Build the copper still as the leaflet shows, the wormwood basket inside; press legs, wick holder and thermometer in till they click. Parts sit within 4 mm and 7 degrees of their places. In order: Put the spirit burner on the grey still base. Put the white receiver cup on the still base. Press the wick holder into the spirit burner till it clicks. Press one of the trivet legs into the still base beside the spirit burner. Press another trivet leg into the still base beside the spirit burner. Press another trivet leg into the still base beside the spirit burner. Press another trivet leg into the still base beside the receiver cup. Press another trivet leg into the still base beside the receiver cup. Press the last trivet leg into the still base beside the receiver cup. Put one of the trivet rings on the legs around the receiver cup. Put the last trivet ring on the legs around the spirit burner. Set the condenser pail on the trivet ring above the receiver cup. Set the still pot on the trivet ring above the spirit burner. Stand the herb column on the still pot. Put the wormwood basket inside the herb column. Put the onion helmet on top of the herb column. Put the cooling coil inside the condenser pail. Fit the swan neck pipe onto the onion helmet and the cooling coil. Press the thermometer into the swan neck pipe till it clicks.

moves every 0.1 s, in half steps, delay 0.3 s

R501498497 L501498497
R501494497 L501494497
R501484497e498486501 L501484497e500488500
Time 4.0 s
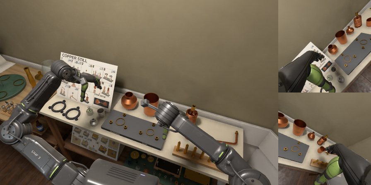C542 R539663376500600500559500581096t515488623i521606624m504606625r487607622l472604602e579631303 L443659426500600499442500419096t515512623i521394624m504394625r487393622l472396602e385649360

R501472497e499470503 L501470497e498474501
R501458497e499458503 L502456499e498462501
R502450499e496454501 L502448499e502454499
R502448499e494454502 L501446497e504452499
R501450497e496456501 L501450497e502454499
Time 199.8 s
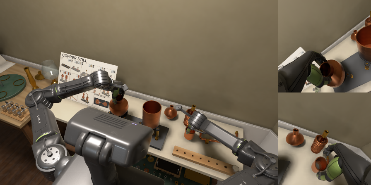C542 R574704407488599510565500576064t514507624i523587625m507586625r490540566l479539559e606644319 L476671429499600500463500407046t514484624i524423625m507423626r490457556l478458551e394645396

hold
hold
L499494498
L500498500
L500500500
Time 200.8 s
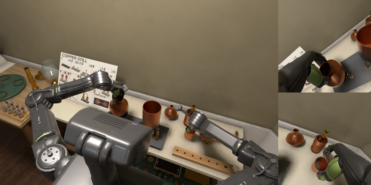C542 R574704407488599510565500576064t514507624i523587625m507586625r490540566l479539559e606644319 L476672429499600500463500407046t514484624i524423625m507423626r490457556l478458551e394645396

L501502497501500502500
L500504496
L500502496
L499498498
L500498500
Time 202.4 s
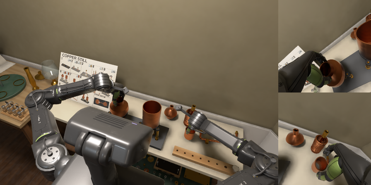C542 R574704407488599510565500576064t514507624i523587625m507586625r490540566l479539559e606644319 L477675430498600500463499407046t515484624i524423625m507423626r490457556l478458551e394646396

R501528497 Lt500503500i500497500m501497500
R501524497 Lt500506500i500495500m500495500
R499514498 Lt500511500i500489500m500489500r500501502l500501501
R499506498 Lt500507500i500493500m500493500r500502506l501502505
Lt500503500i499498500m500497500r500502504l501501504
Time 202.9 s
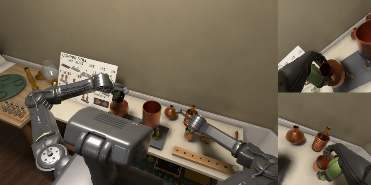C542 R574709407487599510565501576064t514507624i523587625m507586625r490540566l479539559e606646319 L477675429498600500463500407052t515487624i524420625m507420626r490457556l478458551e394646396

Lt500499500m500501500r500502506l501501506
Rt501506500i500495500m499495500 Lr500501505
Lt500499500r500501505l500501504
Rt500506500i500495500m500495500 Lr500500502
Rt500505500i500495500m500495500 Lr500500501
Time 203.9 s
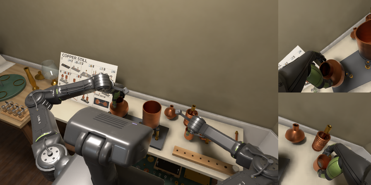C542 R574711407487599511565500576050t515514624i523579625m506579625r490540566l479539559e605647319 L477675429498600500463499407066t515494624i523413625m507412626r490460566l478461560e394646396

Rt501521497i499491499m500492498r500500497
R499500498t501521496i499488498m500489497r500500497l501501498
Rr500500497l500500498
Rm500489498r500500497l500500498
Rm500490498r500500497l500500498
hold
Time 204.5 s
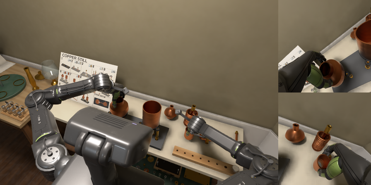C542 R574711407487599511565500576047t515516624i524579625m506578625r490540562l479540556e605647319 L477675429498600500463499407066t515494624i523413625m507413626r490460566l478461560e394646396

R499496498r500501497l500501498
R499486498 L499488498
R499470498 L496478500
R499442498500500500500t502521496r499501499l500501499 L476476506
R498418496 L454484515
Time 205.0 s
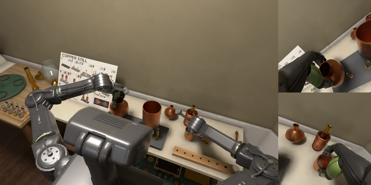C542 R574710407487599510565501576047t515516624i524578625m506578625r491541558l479540553e605647319 L477675429498600500463499407066t515494624i523413625m507413626r490460566l478461560e394646396

R497400497 L430502525500492500500
R493394499r500501499 L415518531499484498500
R486394502 L410524534501480497500
R476396504e484448513 L413528535502480499500
R466398506 L414530534500480500500
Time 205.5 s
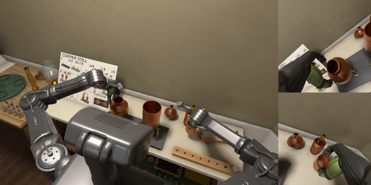C542 R574695407487599510565501576047t515516624i524578625m506578625r490542557l478542551e606640318 L468672433498600500465499406066t515494624i523413625m507413626r490460566l478461560e388646392

R457404507500498500500 L415534531500480500500
R446412510500492500500 L417540530500480500500
R436418512500484500500 L423548528500482500500
R426428514500478500500 L435558525502486499500
R418438517500476500500 L448564520
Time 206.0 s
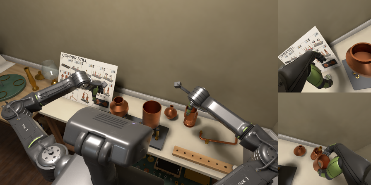C542 R567667409487599510565501576047t515516624i524578625m506578625r490542556l478542551e601627321 L444680443499600500483500402066t515494624i523413625m507413626r490460566l478461560e375649381

R413450519500474500500 L462568514
R408458519500474500500 L479564507
R406466518501474502500 L491546499
R404470519503474501500 L498526496
R404474519503474501500 L501510497
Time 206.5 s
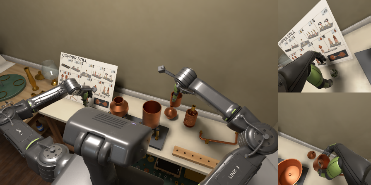C542 R543649414485599506546501589047t515516624i524578625m506578625r490542556l478542551e588617334 L427699450500600500492500400066t515494624i523413625m507413626r490460566l478461560e368651372

R402474520501474502500
R400476520500474500500
R400480520500474500500
R400486520501474502500
R402492520503476501500
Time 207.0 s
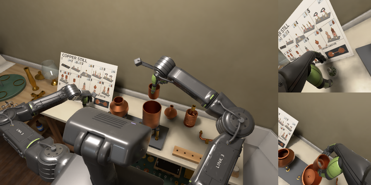C542 R516641421483599503523501597047t515516624i524578625m506578625r490542556l478542551e572614345 L426705450500600500492500400066t515494624i523413625m507413626r490460566l478461560e368652372

R406504518503478501500e425492523
R414514517501480502500e427492518
R427528513e438504517
R441540510
R460552508
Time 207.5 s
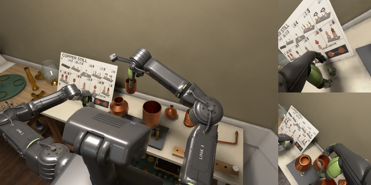C542 R492640426483599499502501600047t515516624i524578625m506578625r490542556l478542551e556613352 L426705450500600500492500400066t515494624i523413625m507413626r490460566l478461560e368652372

R477554503
R491546499
R498530496
R500516496
R500508496
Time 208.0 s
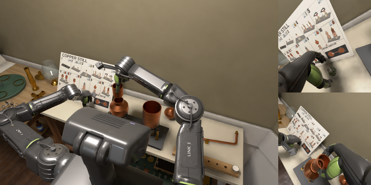C542 R477654430483598499498501600047t515516624i524578625m506578625r490542556l478542551e545617357 L426705450500600500492500400066t515494624i523413625m507413626r490460566l478461560e368652372

hold
hold
Rt503521496r500501500
hold
hold
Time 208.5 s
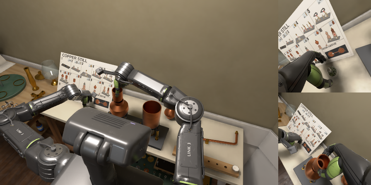C542 R476658430483598499498501600047t515516624i524578625m506578625r490542556l478542551e546618357 L426705450500600500492500400066t515494624i523413625m507413626r490460566l478461560e368652372

hold
R503496497
R505496496 L503496497
hold
hold
hold
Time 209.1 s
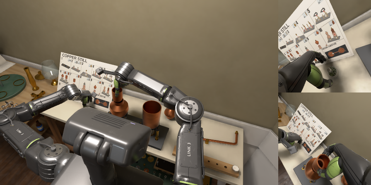C542 R476657430483598499498501600047t516516624i524578625m506578625r490543556l478542551e546618357 L426705450500600500492500400066t515494624i523413625m507413626r490460566l478461560e368652372

Li500499500m500501499
R502498495 Lt500504501i498494501m499514495
Lt500511500i495487500m498534479
R503496497t500521496 Lt500516499i494486499m499539462
Lt500514498i494489498m501526461
hold
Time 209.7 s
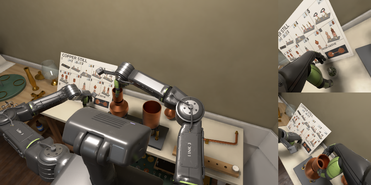C542 R477658429483598499498501600047t516516624i524578625m506578625r490543556l478542551e546618357 L427705450500600500492500400066t515496625i522409626m506423622r490460566l478461560e368652372

Li498498499m501503490
Lm500501494
Lm500500495
R501498497 Lt500489501i500511501m500499497
R502502499 Li500512501
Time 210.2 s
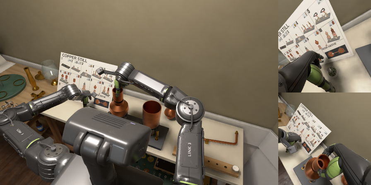C542 R477657429483598499498501600047t515516624i524578625m506578625r490543556l478542551e547618357 L427705450500600500492500400071t515512623i515396624m506457578r490460566l478461560e368652372

R503506501 Lt500486501i500512500
R503508501 Lt500488500i500510500
R501508497 Lt500487500i500512500
R498506496501498497500 Lt500488500i500512500
R500506496 Lt500489500i500511500
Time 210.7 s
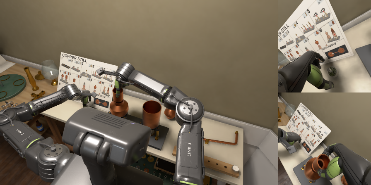C542 R477659430483598499498501600047t515516624i524578625m506578625r490543556l478542551e546619357 L427705450500600500492500400050t515498624i515410625m506456574r490460566l478461560e368652372

R501508497 Lt500490500i500512500
R501508497 Lt500491500i500511500
R501508497 Lt500491500i500506500
R500504496 Lt500499499i500504499
Lt501493498i501510497m500500498r500500499l501500499
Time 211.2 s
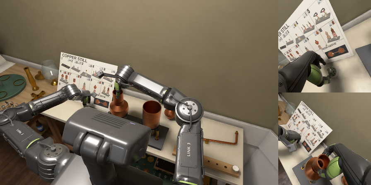C542 R477662430484599499497501600047t515516624i524578625m506578625r490543556l478542551e546620358 L427705450500600500492500400023t515480624i515429626m506456574r490460566l478461560e368652372

R501504497 Lt500499500i500502500m500500499r501500500l501500500
Lt501492499i501506499m500500499r500500499l501500499
Lt501487497i502511497m500500497r500500497l500500497
Lt499500500i500499500m500500501r500500501l500500501
Lt499505502i498491502
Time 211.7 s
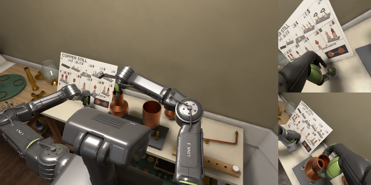C542 R477662430484599499497500600047t515516624i524578625m506578625r490543556l478542551e546621358 L427705450500600500492500400011t515473624i516438625m506456573r490460565l479461559e368652372

R501498497 Lr500500502l500500502
hold
R501498497
hold
hold
